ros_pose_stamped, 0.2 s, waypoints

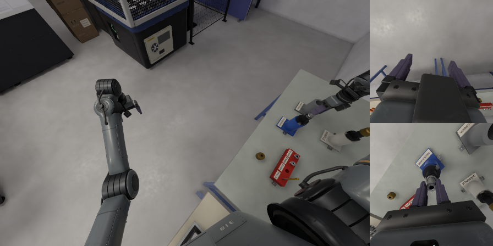R 197 -839 214, 0 0 -100, -24 -97 0, 24. L 636 86 221, 0 0 -100, 0 -100 0, 94. Camera 215 -28 800, 38 -19 -90, -45 -89 0
right_pose: {position: {x: 0.1967, y: -0.8388, z: 0.2142}, orientation: {x: -0.993, y: 0.122, z: 0.000, w: 0.001}}
right_gripper: {position: 0.0239}
left_pose: {position: {x: 0.6355, y: 0.0858, z: 0.2212}, orientation: {x: -1.000, y: 0.000, z: 0.000, w: 0.000}}
left_gripper: {position: 0.0940}

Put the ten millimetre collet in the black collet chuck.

right_pose: {position: {x: 0.1970, y: -0.8387, z: 0.2102}, orientation: {x: -0.993, y: 0.122, z: 0.000, w: -0.001}}
right_gripper: {position: 0.0000}
left_pose: {position: {x: 0.6356, y: 0.0860, z: 0.2213}, orientation: {x: -1.000, y: 0.000, z: 0.000, w: 0.000}}
